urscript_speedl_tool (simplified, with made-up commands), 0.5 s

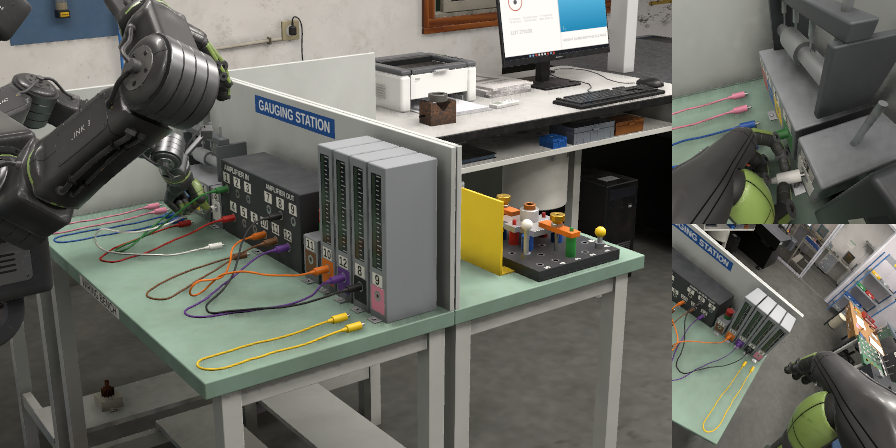R -232 270 1432, 0 100 0, 85 0 53, 96, tips 15 -12 123, 21 106 124, 4 106 125, -13 107 122, -28 104 102. L -308 678 2152, 51 85 12, 52 -19 -83, 0, tips 16 -36 105, 25 -59 109, 7 -44 66, -10 -40 58, -21 -40 53. Base. Camera 710, -1 31 95, 100 3 0

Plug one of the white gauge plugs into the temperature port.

right: speedl(in_tool([0.001, -0.001, 0.000, 0.00, 0.00, 0.00]), a=5)
right: rq_move(0)
right: set_thumb([0.000, 0.000, 0.000])
right: set_index([0.000, 0.000, 0.000])
right: set_middle([0.000, 0.000, 0.000])
right: set_ring([0.000, 0.000, 0.000])
right: set_little([0.000, 0.000, 0.000])
left: speedl(in_tool([0.007, 0.013, 0.001, 0.00, 0.00, 0.00]), a=5)
left: rq_move(255)
left: set_thumb([0.002, -0.013, -0.009])
left: set_index([0.001, 0.011, -0.008])
left: set_middle([0.000, -0.002, -0.003])
left: set_ring([-0.002, -0.001, -0.001])
left: set_little([-0.001, -0.002, -0.002])
set_base([0.000, 0.000, 0.000])
